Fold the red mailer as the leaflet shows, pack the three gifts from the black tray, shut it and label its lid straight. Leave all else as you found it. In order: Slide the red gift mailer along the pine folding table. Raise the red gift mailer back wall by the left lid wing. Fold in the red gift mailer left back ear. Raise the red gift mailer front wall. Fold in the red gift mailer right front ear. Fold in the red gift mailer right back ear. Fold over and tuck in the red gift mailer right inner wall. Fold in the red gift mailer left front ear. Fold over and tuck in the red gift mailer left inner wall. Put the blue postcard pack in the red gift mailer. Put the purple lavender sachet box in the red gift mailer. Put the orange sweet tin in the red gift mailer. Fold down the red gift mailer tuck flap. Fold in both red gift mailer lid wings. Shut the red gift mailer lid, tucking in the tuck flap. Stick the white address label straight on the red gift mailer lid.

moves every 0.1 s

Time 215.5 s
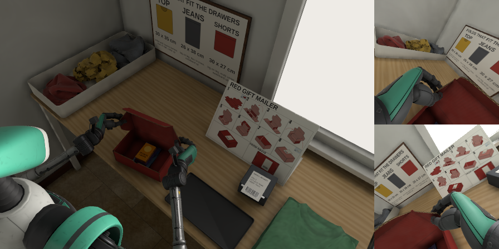C549 R495722422458535584590507542001t515538625i524553626m506555625r490540566l479539560e496720288 L434723451578542546551500414003t515463625i524444626m506447626r490460566l479461560e337732374

Rt501509496i499497498m500497498r500500499l500500499 Lt502481493i497513496m499506496r500500497l501500497
Rt502519492i498493496m499493495r500500497l500500497 Lt503474489i496515495m499509494
Rt503524489i497490495m499489494l501500497 Lt503476490i496515494r500500497l501499497
R496500499499503500500r500500497 L501500498500499500500i497515494r500500497
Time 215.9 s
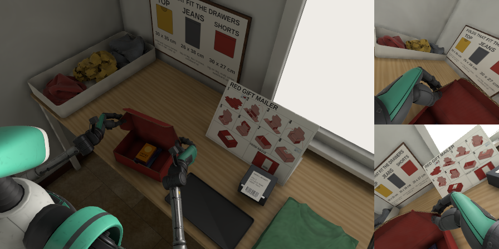C549 R495722422458535584590507542000t515541624i524552625m506555624r490540564l479539557e496720288 L434723451578542546551500414000t515460624i523446626m507447625r490460563l479461556e337732374

R490501497498509498500t503521491r500500497l501501498 L502501497500497501500r500500497l500500498
R485502496497514497500l500500498e470523507 L503501496500496502500r500500497l500500498
R483502497497516497500m499490495r500500497l500500498 L504500495500495502500
R483502499497516497500r500500497l500500498 L505501495501495502500t502477490r500499497l500499498
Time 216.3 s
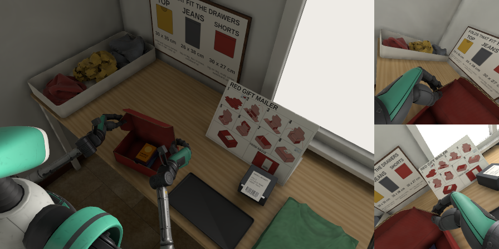C549 R491722421474538588596504527000t515541624i523553625m507554624r491540561l479540555e486728290 L435723450574543551556502417000t516460624i525446626m507448624r490460559l479460554e340734372

R482502500496516496500 L506501495501495502500
R482502502496516496500i498488495r500501497l500501498 L506501495501495502500
R482502504496515496500 L506501495500495502500t501477490r500499499l500499498
R481502506496515495500e472508527 L507501495500496502500
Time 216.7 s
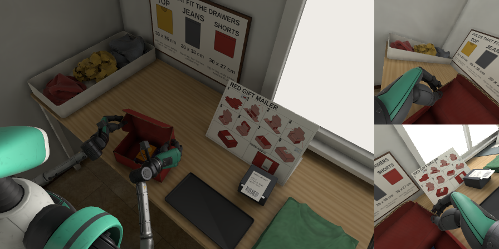C549 R486723421497543590600499504000t517540624i525554625m506553624r491541557l479540552e471734298 L436724449569544557562504422000t517460624i526445627m507448624r490459557l478459552e345735371

R479502509496515495500i496488495m499493496r499501499l500501499e478504530 L508501495501496502500
R481501509497511496500e486501526 L507501495501497502500i495517493r499499499
R487501507 L506501496
Rt499520491r500502499 L505501497
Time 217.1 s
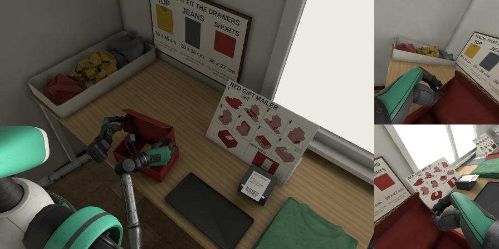C549 R482723422516546588599493486000t518541624i523558626m506555624r490542557l478541551e465735307 L437724448564545562567507426000t518460624i528445627m507448624r490458556l478459551e350735370

Lt498477490m499507497r500499499
hold
R494505499t498519492 L504503493
R492511492 L502509486
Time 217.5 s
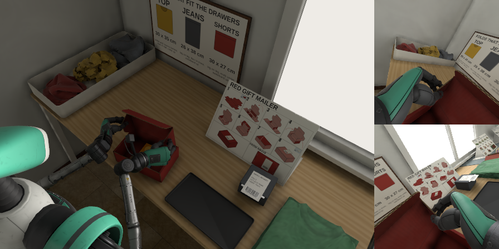C549 R481723422516545588599493486000t517541624i523558626m506555624r490543556l478542551e465735306 L436725447563545563568506427000t519460624i529444627m506448624r490457556l478458551e349735369

R490518486 L500514481t497477490i491518493
R489522485 L498518480
R491525487t497519492i498483494 L497522483e482500491
R493526489499496502500 L496523487498504500500t499480491i498522491m499510495e479499494
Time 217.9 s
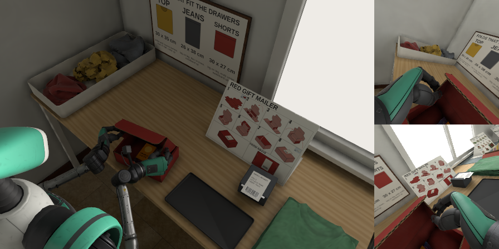C549 R479731415515545588599493487000t517541624i525558626m506554624r490543556l478542551e464736298 L434731440564544563567507426000t516459624i520443627m507446626r490457556l478458551e344736365

R496527490499494502500 L494525490497506499500
R498527491499493503500m500494497e512496478 L494526492497507499500
R500521494499494502500 L495521494498506499500t500479491i504519493
R499512497t499521491i495485494m500495498 L498513497
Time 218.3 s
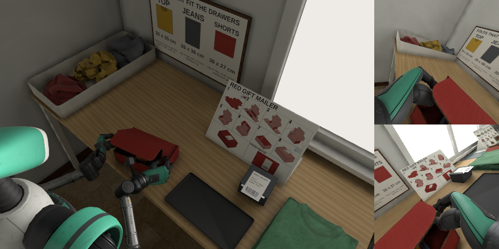C549 R478739411508545589600495493000t515540624i526556626m507553624r490543556l478542551e468735289 L431739437568545558563505423000t518460624i523444627m506447625r490457556l478458551e336735362

R498506500499498501500
R498503502 Lt494477490i495517493m499507496
hold
Rt500517493i496488495m499496498
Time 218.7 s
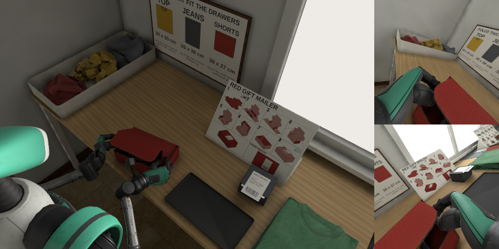C549 R478739411508545589600496493000t515540624i526556626m507553624r490543556l478542551e468735289 L431740437568545558563504422000t519460624i525445627m506448624r490457556l478459551e335735362

Rt500507498i498495499m500498500
Rt500499500i500501500m500501500 Lt493478490
Rt500499500
Rt499498500i500501500m500502500
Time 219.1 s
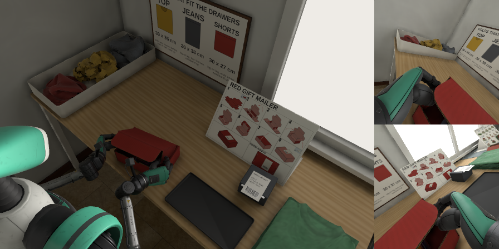C549 R478740411507545589600496494004t516538624i526559627m507554624r490543556l478542551e468735289 L431740437568545558563504422000t519460624i525445627m505448624r490457556l478458551e336735362

Rt499498500i500501500m500503500 L502499498500502499500t492478490
Rt499495500i500504499m500506500r500499501l500500501
Rt500495500i499505499m500506501r500497503
Rt500496500i499504498r500498506l501498505
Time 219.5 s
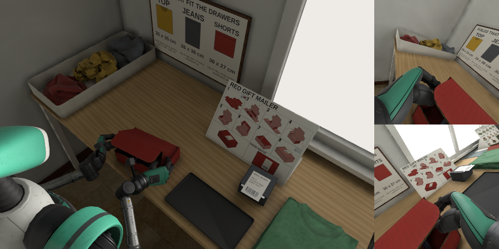C549 R478740411507546589600496494014t515533624i525564626m507560625r490541558l478541552e468735289 L431740437569545557562504422000t518461624i525446627m505448624r490457556l478458551e336735362

Ri498501499m500502501r500500505l500499504
R499500499t500498500i498500499m500502500r500500503l500499502
R496500490t500493500i498506499m500508500r500500502l500500502 Lt491478490m500506497
R493500480t500487500i498512499m499515500r500500502
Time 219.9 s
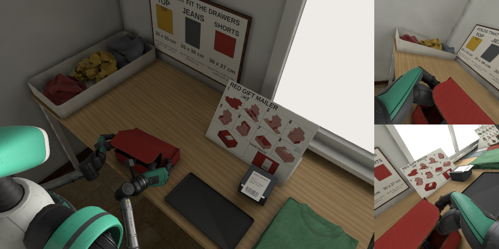C549 R477740409506546589600496495024t515528624i523568624m507567625r490541563l478540557e468735287 L432740437569545557562504422000t517461624i525446627m506449624r490457556l478458551e336735362

R498499472t500483500i499518499m500517500r500500502
R508497469t500484500i501515501m500515500r500500502l500500502
R518494474498497498500t500489500i502508501e522485471
R524491481496494496500i501502501r500500502e531481477 Lt492477489m500505498
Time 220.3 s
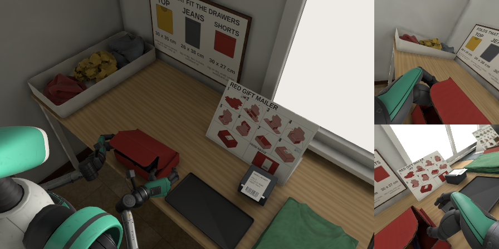C549 R481738398505547588600494498061t515509625i524585625m506584625r490541565l478540559e472731276 L432740437569545556562504421000t517461624i524447626m506449624r490457556l478458551e335735362

R523488491494491493500r500499501l501499501e535480485
R519486497493488491500
R516484502492486490500i500499500
R516483502491485490500
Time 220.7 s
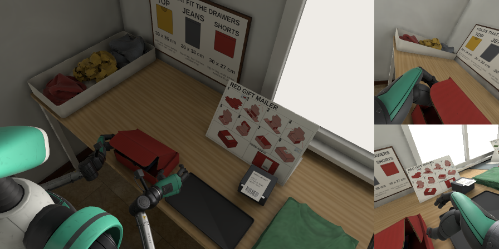C549 R488733396497556583597482516060t515509625i523584625m506584625r490540566l479539560e486722271 L432740437569545556562504421000t517461624i524447626m506449624r490457556l478458551e335735362

R516483502491485490500
R515484503491486490500
R514484504491486490500
R513483504491486490500
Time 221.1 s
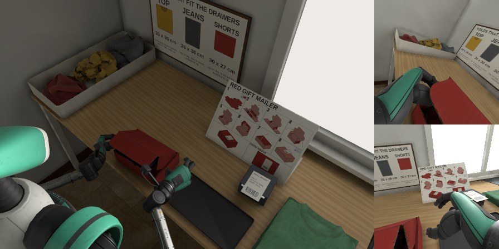C549 R494727397490567573588472538060t515509625i523584625m506584625r490540566l479539560e500710271 L432740437569545556562504421000t517461624i524447626m506449624r490457556l478459551e335735362

R511483505491485490500 Lt491477489m500504498
R508482507491485490500
R505482509492485490500
R502482511492486490500
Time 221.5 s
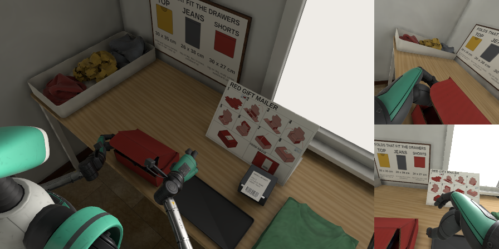C549 R497721400486577562573466559060t515509625i523584625m506584625r490540566l479539560e510697273 L432740437569545557562504421000t516461624i524447626m507448624r490457556l478458551e335735362

R500482512491486490500
R499482513491486490500
R497482513491485490500
R496483514491485490500
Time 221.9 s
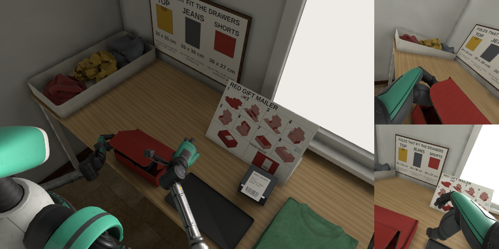C549 R496714404487587548555466576060t515509625i523584625m506584625r490540566l479539560e515692280 L432740437569545557562504421000t516461624i524447626m507448624r490457556l478459551e335735362

R494484513491485490500
R491487513492486490500
R480489515493487491500
R467492519493489492500
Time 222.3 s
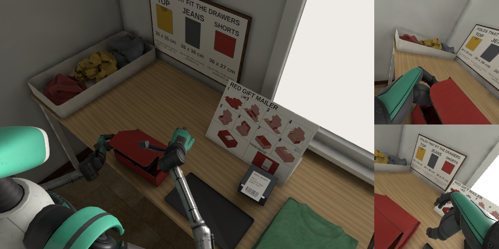C549 R490709409491593536534469589060t515509625i523584625m506584625r490540566l479539560e516693291 L432740437569545557562504422000t516461624i524447626m507448624r490457556l478459551e335735362

R454496521494491493500 Lm500503498
R447500520495492494500
R444502519496493495500
R444503518496493495500e483510550
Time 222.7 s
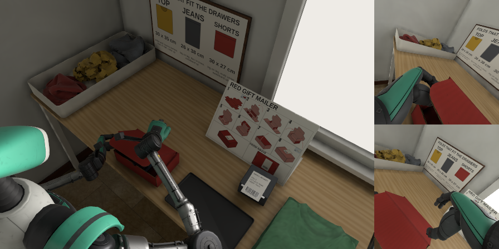C549 R469710417496596528522473594060t515509625i523584625m506584625r490540566l479539560e512700311 L432740437569545557562504421000t516460624i524446626m507448624r490457556l478459551e335735362

R444503518496493495500e481506550
R444503519496493495500 Lm499503499
R443503519496492495500
R446502517496493495500
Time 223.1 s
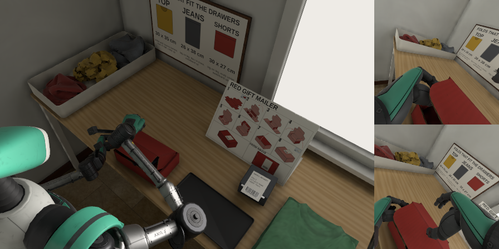C549 R447711424500598522509478597060t515509625i523584625m506584625r490540566l479539560e502702331 L432740437569545557562504422000t516460624i524446626m506448624r490457556l478459551e335735362

R464501511497495497500
R485500504
R499500500
hold
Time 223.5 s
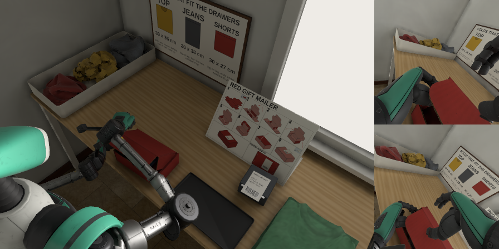C549 R440712426502598520506480598060t515509625i523584625m506584625r490540566l479539560e496702339 L432740437569545557562504422000t516460624i525446626m506448624r490457556l478458551e335735362

hold
hold
R500509498500507500500
R499519495500512500500
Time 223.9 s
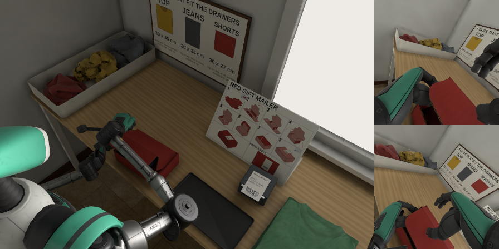C549 R441714425503598520512480597060t515509625i523584625m506584625r490540566l479539560e496702339 L432740437569545557562504421000t516460624i525446626m506448624r490457556l478458551e335735362

R498525495500511500500
R499524497500507500500e497508495 Lt495483493i497512495
R500516499 Lt498494498i499504499m500501500
Lt500501500i500499500m500499500
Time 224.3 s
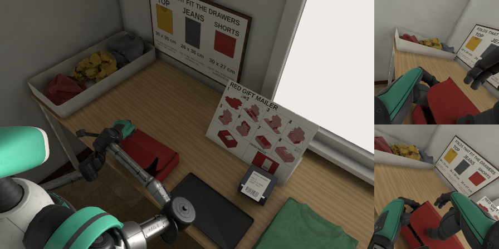C549 R440721424504598520521480596060t514509624i523584625m506584625r490540566l479539560e494706337 L431740437569544557562504421000t516461624i525446627m506448625r490457556l478458551e335735362

Lt500501500i500499500m500499500
Lt500501500i500498500m500498500
Lt500501500i500498500m500497500
Lt500505499i500492500m500494500r500501501l500501501
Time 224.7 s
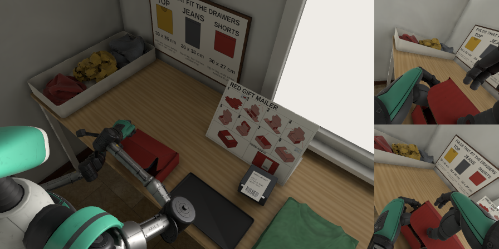C549 R440721424504598519521480596060t514509624i523584625m506584625r490540566l479539560e494706338 L431740437570544557561504421005t515464625i525443627m506445624r490457556l478459551e334735362

Rt502500500 Lt500508499i499492499m500493500r500501502
Lt500508500i499495499m500494501r500502506l500501504
Lt500507500r500501504l501501504
Rt504501500 L500499498t501507500i500498500m500496501l501501506
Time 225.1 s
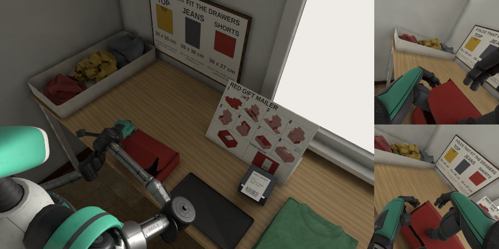C549 R440721424504598519520480596061t513508624i523584625m506584625r490540566l479539560e494706338 L431740437570544556561504421019t514472624i524437626m506438625r490459561l478460555e334735362

L493499491t501512500i500492500m500491500r500502503
L485498485t502518499i500487500m500487500r500502503l500500504
Rt505503501 L474498486t502523499i500484500m500484500r500501503l500500502
L469499494499500501500t500516500i500485500m500485500e468488497
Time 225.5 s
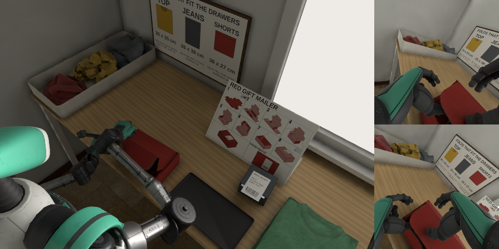C549 R441722424504598520520480596060t517509624i523584625m506584625r490540566l479539560e494706337 L424739432570544556561504421057t516494623i524422626m506422626r490461564l478461559e328733359

Rt502502501 L472499506500504503500t499503501m500490500r500499502
L480499513501508505500
Rt500501500 L490498514502513507500t500495501
Rt499501500 L497498511502516508500
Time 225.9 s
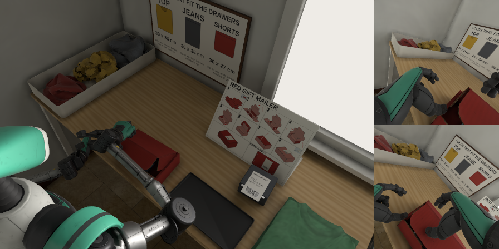C549 R440722424504598520520480596059t517510625i523584625m506584625r490540566l479539560e494706337 L417739436573549547549509414063t515493625i524415626m506415625r490460566l478461559e316727363

L501498510503517509500t500499500
Rt498501499 L502499510503517509500
Rt498500499 L503499511502517509500e483475531
L504498511502517509500
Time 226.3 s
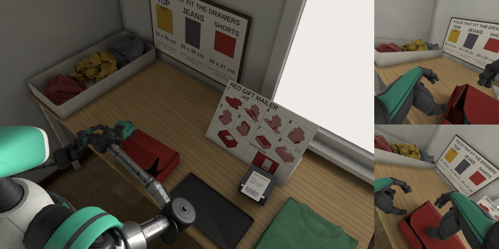C549 R440722424504598520520480596059t516510624i523584625m506584625r490540566l479539560e494706337 L418739440576557531526517405062t515492625i524415626m506415625r490460566l478461559e308718374

Rt498500500 L504498511502518510500
Rt498500500 L505499511503518510500
L504499510503518509500
Rt498500500 L504499510502517509500
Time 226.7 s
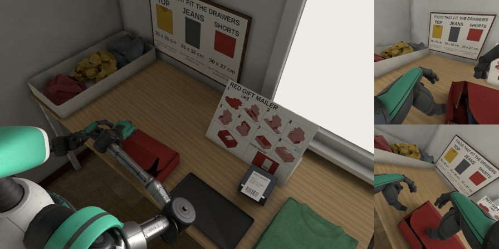C549 R440722424504598520520480596059t515510624i523584625m506584625r490540566l479539560e494706337 L420739443573566514498523403062t515492625i524415626m506415625r490460566l478461559e304707385

L504498511502517509500
L505498511502517509500
L505498510502518509500
Rt499499500 L505499510502518509500
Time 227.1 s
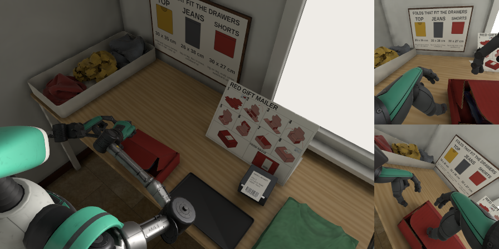C549 R440722424504598520520480596059t514510624i523584625m506584625r490540566l479539560e494706337 L422738447566575499472523407062t515492625i524415626m506415625r490460566l478461559e304697395

L505499510503518509500
L505499511503517509500
Rt500499500 L505498511502517509500
Rt500499501 L505498510502517510500
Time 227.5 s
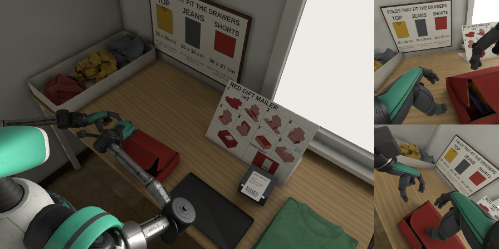C549 R440722424504598520520480596060t514509624i523584625m506584625r490540566l479539560e494706337 L423738451554583487447521418062t515492625i524415626m506415625r490460566l478461559e307688404

L505498510503517510500
L506499509503518509500
L507499509502518509500
Rt500499500 L507499509502518509500
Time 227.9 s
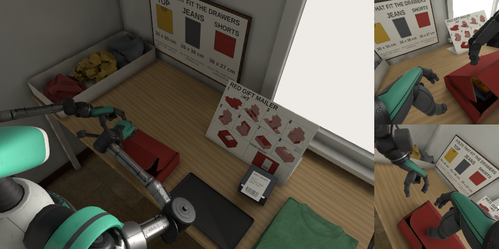C549 R440722424504598520520480596060t515509625i523584625m506584625r490540566l479539560e494706337 L425738455538590478426515434062t515492625i524415626m506415625r490460566l478461559e314684410

L506498509503518509500
L506498509503518509500
Rt500499499 L507498509503517509500
L507500508502517509500
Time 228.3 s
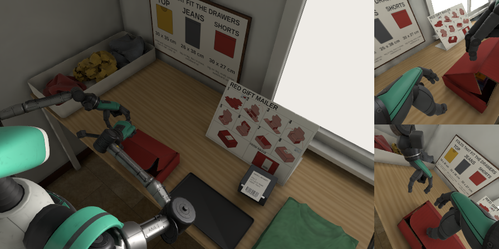C549 R440722424504598520520480596060t515509625i523584625m506584625r490540566l479539560e494706337 L427738459520594474411507455062t515492625i524415626m506415625r490460566l478461559e324686415

Rt501500499 L507500508503517509500
L508501508503517509500
L514503509502515508500
L521508509502512507500
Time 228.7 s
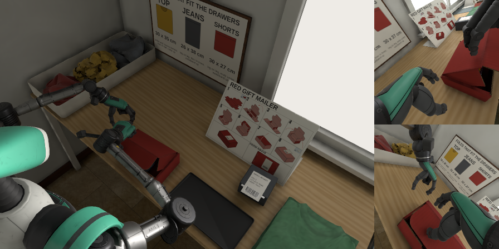C549 R440722424504598520520480596060t515509624i523584625m506584625r490540566l479539560e494706337 L431739462503596474403497477062t515492625i524415626m506415625r490460566l478461559e338686419

L532515507502507504500
L538521503e545504501
L534522493e532505498
Rt500501501 L523519486e515506498
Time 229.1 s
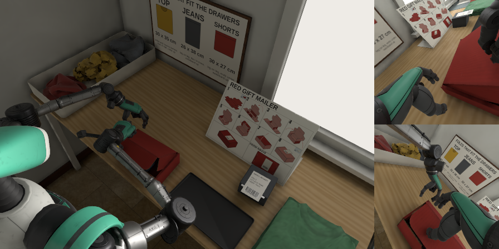C549 R441722424504598520520480596061t515508624i523584625m506584625r490540566l479539560e494706337 L444747462499597475402494481062t515492625i524415626m506415625r490460566l478461559e355688420

Rt500501501 L508513483
L499506484
L496501491
L498500496
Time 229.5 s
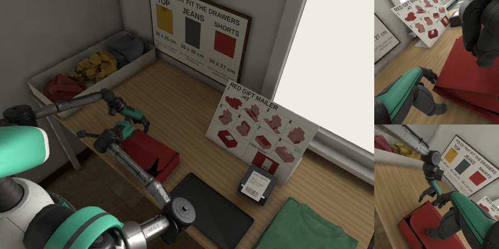C549 R440722424504598520520480596060t515509625i523584625m506584625r490540566l479539560e494706337 L445750457500597475402495481062t515492625i524414626m506415625r490460566l478461559e353689420

hold
L500500500
R500502500
R502510500
R504518501 Li500501499
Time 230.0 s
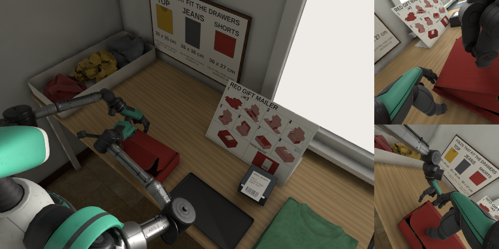C549 R441723424504598520520480596060t516509625i523584625m506584625r490540566l479539560e494706336 L445750457500597475402495481063t515492625i524414626m506415625r490460566l478461559e352689420

R506522503503500499500
R508521506505499499500t498501499
R511518511502500500500
R512514515497500501500t498504499
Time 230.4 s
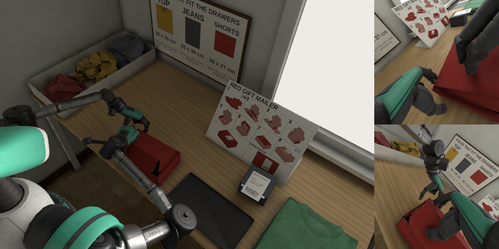C549 R443731427504597523520477595063t516506624i523584625m506584625r490540566l479539560e495709333 L445750457500597475402495480063t515492625i523414625m506415625r490460566l478461559e352689420

R508508512t497505500
Rt497507500 Li501502501
Li501503501
Rt498508500
